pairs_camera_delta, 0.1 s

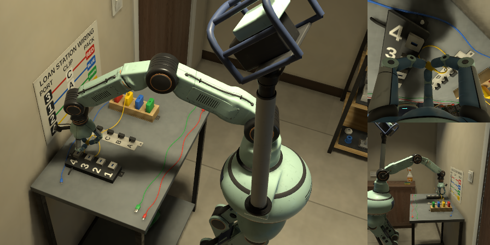R -375 83 1845, 1 61 79, 37 -73 57, 15, tips 0 -16 131, 14 6 132, -14 6 132. Base. Camera 1435, 5 -71 -70

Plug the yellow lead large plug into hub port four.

position x=+0 y=+1 z=+1 rotation rx=+0.0 ry=-0.1 rz=+0.1 grip=-14 thumb thumb_x=+0 thumb_y=+0 thumb_z=-1 index index_x=-4 index_y=-1 index_z=-2 middle middle_x=+4 middle_y=-1 middle_z=-2 | base forward=+0 left=+0 turn_left=+0.0
